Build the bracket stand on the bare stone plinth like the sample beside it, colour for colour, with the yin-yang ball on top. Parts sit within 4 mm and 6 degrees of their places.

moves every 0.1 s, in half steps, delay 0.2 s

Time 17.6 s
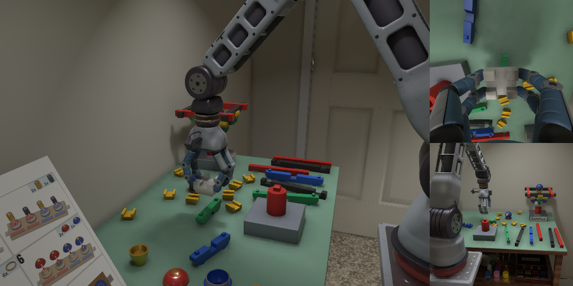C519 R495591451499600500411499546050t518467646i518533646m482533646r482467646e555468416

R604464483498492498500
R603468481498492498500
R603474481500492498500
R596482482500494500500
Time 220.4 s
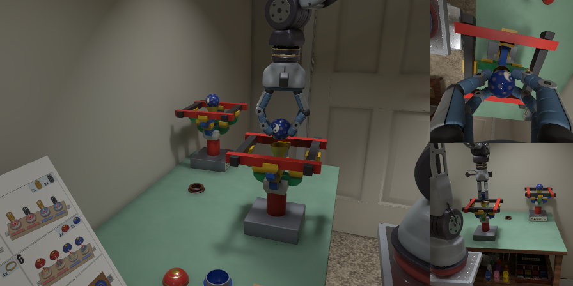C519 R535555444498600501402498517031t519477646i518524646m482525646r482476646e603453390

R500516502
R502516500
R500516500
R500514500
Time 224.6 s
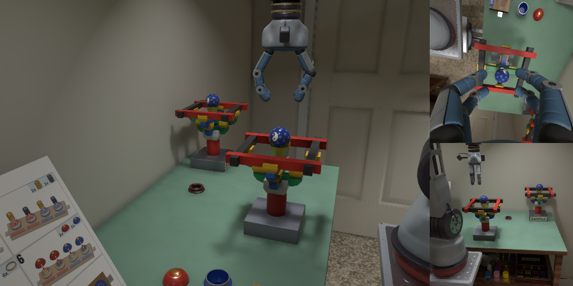C519 R534534435500600500402500518048t518468647i518533646m482533646r482468647e611453385

done
